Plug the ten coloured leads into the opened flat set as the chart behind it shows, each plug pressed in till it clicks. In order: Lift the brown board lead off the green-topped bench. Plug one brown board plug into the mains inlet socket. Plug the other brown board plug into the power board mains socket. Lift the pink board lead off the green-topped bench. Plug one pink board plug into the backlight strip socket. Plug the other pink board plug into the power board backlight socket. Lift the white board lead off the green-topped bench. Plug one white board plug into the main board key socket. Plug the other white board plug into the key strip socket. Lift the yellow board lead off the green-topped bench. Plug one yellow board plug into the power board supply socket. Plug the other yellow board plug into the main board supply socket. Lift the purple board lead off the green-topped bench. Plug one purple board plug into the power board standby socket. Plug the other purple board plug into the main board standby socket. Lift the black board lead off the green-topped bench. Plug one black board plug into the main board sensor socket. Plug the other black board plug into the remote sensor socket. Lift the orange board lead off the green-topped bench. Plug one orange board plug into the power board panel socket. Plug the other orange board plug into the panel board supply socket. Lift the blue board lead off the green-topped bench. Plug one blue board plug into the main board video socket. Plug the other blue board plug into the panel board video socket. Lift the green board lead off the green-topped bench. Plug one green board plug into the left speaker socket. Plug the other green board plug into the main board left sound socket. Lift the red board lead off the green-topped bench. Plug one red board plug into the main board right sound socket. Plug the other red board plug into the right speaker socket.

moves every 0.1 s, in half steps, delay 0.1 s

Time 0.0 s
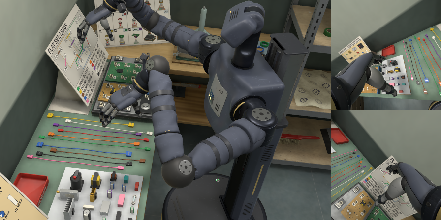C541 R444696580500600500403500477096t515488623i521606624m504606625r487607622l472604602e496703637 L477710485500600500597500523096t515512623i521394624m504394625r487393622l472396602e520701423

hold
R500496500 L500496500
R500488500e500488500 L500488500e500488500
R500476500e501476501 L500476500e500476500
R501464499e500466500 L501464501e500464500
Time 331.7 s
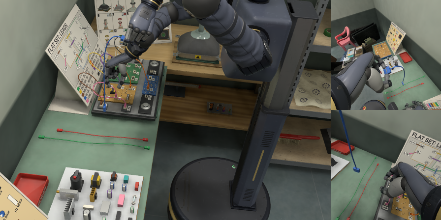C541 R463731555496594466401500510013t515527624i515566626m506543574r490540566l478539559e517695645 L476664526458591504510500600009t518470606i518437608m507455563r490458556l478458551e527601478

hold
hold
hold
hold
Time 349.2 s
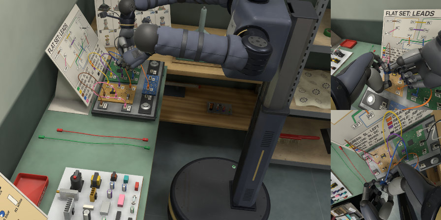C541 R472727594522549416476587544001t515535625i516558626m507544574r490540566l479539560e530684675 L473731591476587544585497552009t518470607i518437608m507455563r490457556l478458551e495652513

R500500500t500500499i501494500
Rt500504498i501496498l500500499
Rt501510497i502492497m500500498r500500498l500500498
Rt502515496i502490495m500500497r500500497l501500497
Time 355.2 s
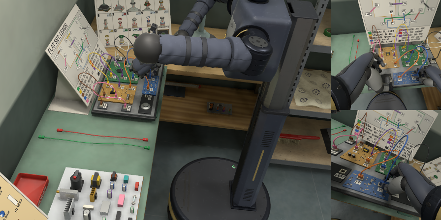C541 R499764625486596475402490518000t515537624i517555626m507545563r490543556l478541551e571689696 L492734588519584551595471513021t517479606i517428608m507456574r490460566l479461560e496650496

R500494500
hold
hold
R499502499500504492500
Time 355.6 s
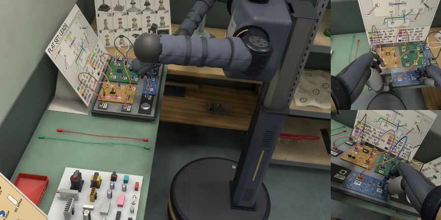C541 R499763625486596475402490518000t515537624i517555626m507545563r490543556l478541551e571688696 L492734588519584551595471513021t517479606i517428608m507456574r490460566l479461560e496650496

R500506497501506486500
R500508497
R501510499
R500510500
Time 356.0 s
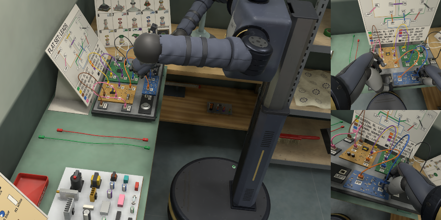C541 R499765625491597476402497521000t515537624i517555626m507545563r490543556l478541551e569689695 L492734588519584551595471513021t517479606i517428608m507456574r490460566l479461560e496650496

R500508500
R500506500
R501506499
hold
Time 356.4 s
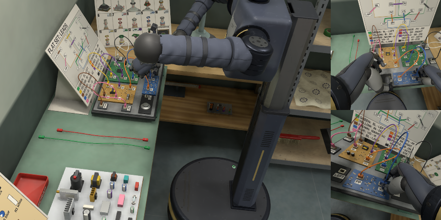C541 R499766625491597476402496521000t515537624i517555626m507545563r490543556l478541551e569690695 L493734588519584551595471513021t517479606i517428608m507456574r490460566l479461560e496650496

hold
hold
hold
hold
R501508501t502514495i502486494e493498498 L502500482496492498500t500496500i500504500
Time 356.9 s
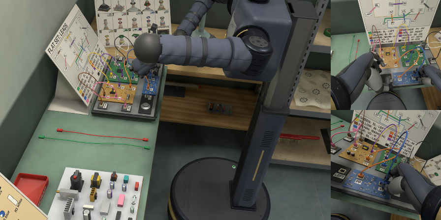C541 R499766625491597476402496521000t515538624i517555626m507545563r490543556l478541551e569690695 L493734588519584551595471513021t517479606i517428608m507456574r490460566l479461560e496650496

R501514501t503520493i503480491 L506500459489482497500t500495500i500505500
R501518501t503521492i504479490 L511498431483470496500i500505500e506476489
R503520500 L512498409478458496500i500504500
R501520501 L515500390471450494500t500498500
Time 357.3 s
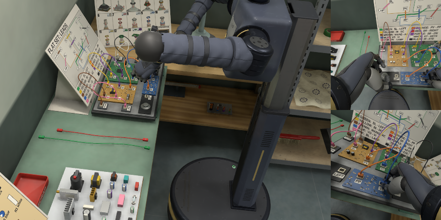C541 R499767625491596475402496521000t515538624i516555625m507545563r490543556l478541551e568690695 L494734573510589544589472536013t517474606i517434608m507456574r490460566l479461560e497646493

R501516501 L518502382468446494500i500501500
R501512501 L516508381468444494500t500501500i500502499e506488486
R501506501 L515522385469446493500t500497499i501505498m500500498r500500498l500499499e504498486
L513544394472450493500t500499500i500502500m499500500r500500499l500499500
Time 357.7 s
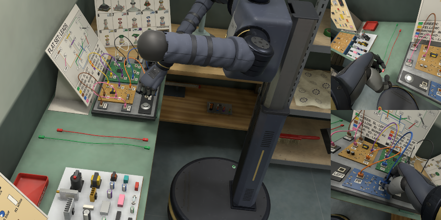C541 R499767625491596475402496521000t515538624i516555625m507545563r490543556l478541551e568690695 L498736547501597525565481573011t517472606i518437607m507456574r490460566l479461559e499644488

R500506500 L512568406473456494500t501496499i501503499m500500499r500500498l500500499
L512588414475460496500t500500501i499497501m500500501r500500501l500500501e495582486
Re497504497 L510598418478462496500e500596482
L508606428480468496500i499497501e508604476
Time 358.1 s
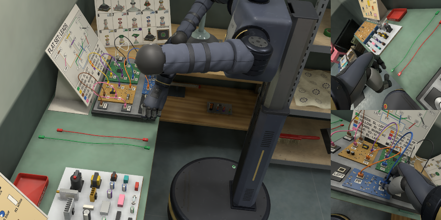C541 R499767625491597475402496521000t515538624i516555625m507545563r490543556l478541551e568690695 L500754527499600507538494592009t517470606i518436608m506456574r490460566l478461560e498659485

L507606445485474498500t500501500e512600486
L505592469492484500500e513582496
L500568492e514566495
L499542501e512544495
